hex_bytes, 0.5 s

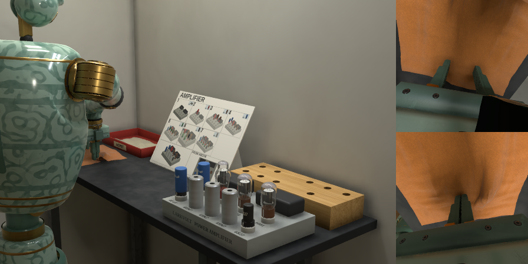R -404 610 2086, 0 100 1, 78 -1 62, 2. L -484 603 2201, 1 100 -1, -78 0 -63, 48. Base. Camera 624, 0 24 97, 100 0 0

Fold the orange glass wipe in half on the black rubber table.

800800800800800800F837F77FE86880080080090F800800800
